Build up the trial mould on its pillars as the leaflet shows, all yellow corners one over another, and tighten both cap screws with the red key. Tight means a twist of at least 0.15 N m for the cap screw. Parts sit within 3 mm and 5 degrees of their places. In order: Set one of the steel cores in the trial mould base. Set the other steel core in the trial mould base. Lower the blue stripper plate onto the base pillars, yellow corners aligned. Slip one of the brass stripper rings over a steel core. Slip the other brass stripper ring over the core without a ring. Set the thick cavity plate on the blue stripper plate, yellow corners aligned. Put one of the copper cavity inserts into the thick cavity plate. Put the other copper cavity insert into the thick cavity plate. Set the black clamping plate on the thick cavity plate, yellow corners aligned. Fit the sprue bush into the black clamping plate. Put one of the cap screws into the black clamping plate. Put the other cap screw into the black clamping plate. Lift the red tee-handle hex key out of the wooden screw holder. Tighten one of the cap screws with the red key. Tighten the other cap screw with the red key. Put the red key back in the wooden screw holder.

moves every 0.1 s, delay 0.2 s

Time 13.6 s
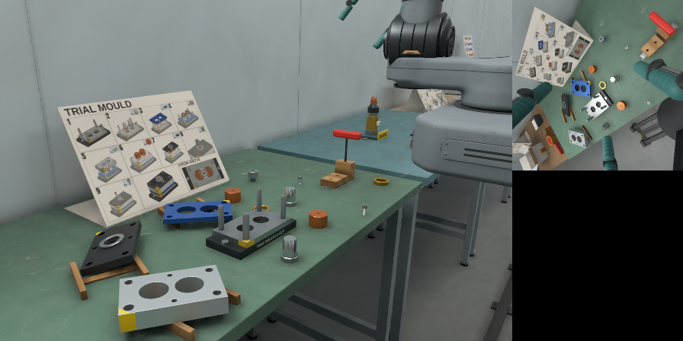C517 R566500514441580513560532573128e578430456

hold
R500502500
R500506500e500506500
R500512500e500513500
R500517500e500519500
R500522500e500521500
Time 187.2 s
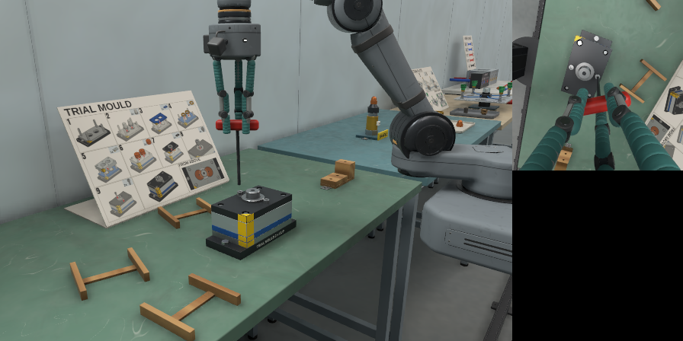C517 R490543463500600499413500451029e546486461

R502500501499446500500
R502500502500447500500
R501500502500447500500
R500500502500446499500
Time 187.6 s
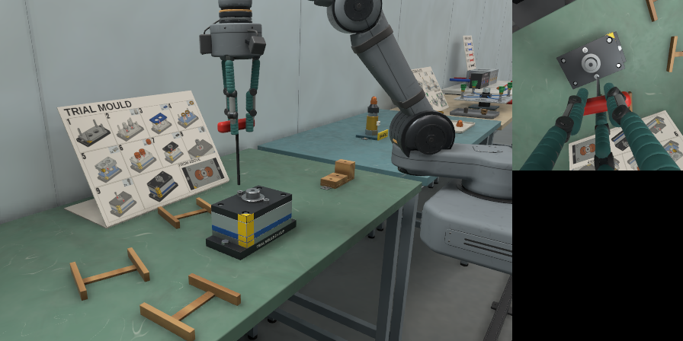C517 R491543463501600498476499403029e547487463

R500500502500446499500
R500500502499446500500
R500500502499447500500
R499500502499447500500
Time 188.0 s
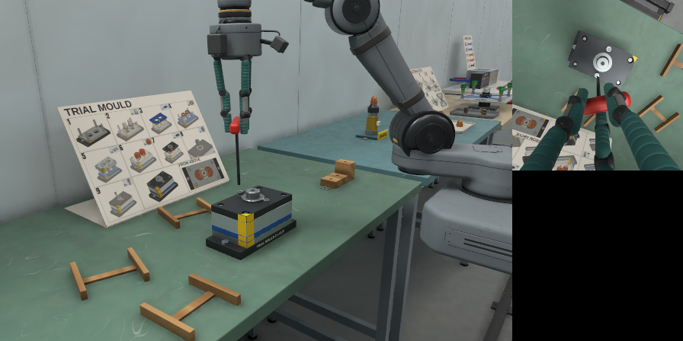C517 R491543464502600500554499416029e546487463

R498500501500446500500
R498500501500450500500
R499500500500469500500
R500500500500489500500
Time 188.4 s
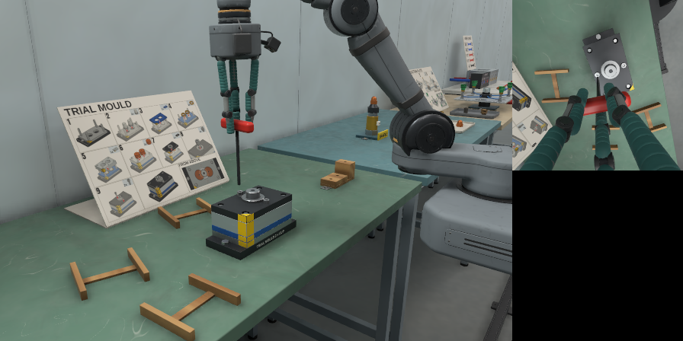C517 R491543465502600500598498482029e545488464

hold
hold
R501506502500499500500
R501512503500498500500
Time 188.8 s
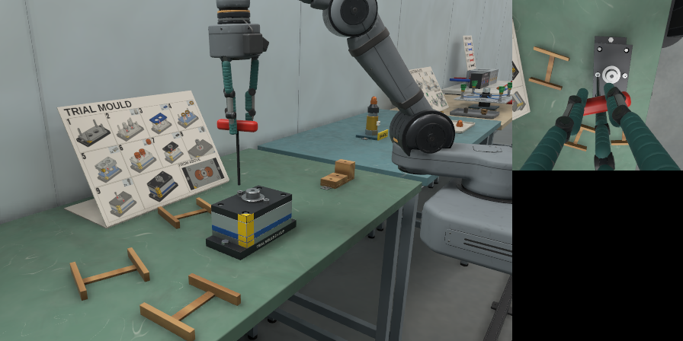C517 R491543465502600501599498510029e545488464

R501511502
R501506500
R500503499
R500503500500503500500
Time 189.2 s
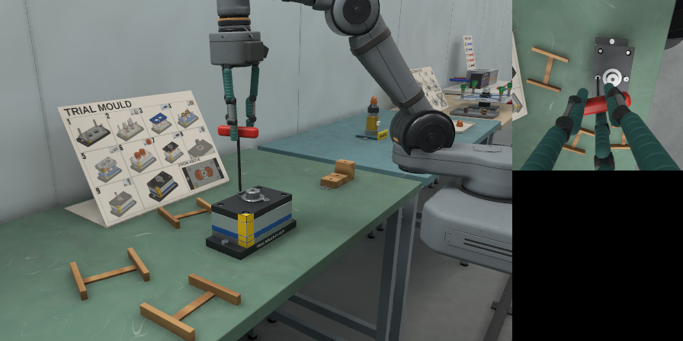C517 R491547466502600501599498512029e546488465

R501502500500522500500
R501500499500543500500
R501500499501552500500
R501500498501553500500
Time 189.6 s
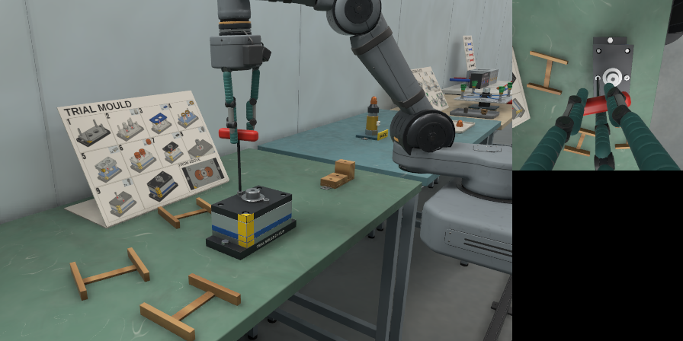C517 R491548466502600500600498497029e547487465

R501501498501553500500
R500501499500554500500e502500501
R500501498500554500500
R499501498500554500500
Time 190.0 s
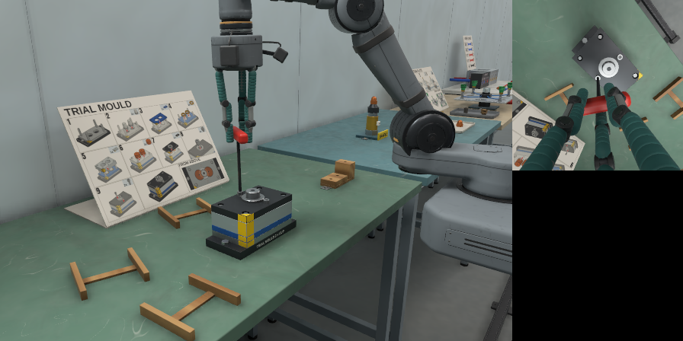C517 R492548465502600500568499427029e548486464

R499501498501554500500
R499501498501554500500
R498501499501554500500
R498500500500554500500
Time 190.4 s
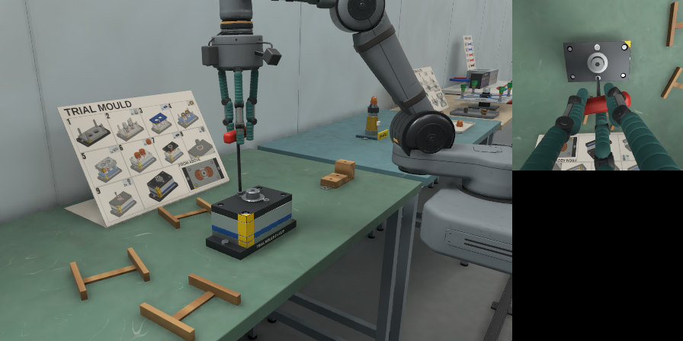C517 R492548464501600499503499400029e548486464

R498500500500554500500
R498500499501554500500
R498501499501554500500
R498500500501554500500
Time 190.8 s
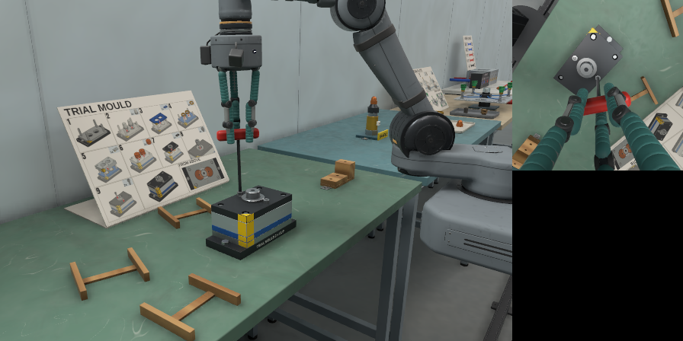C517 R491548464501600498429499430029e548485462

R498500501501553500500
R498500501501553500500
R499500501501554500500e500500498
R499500502501554500500
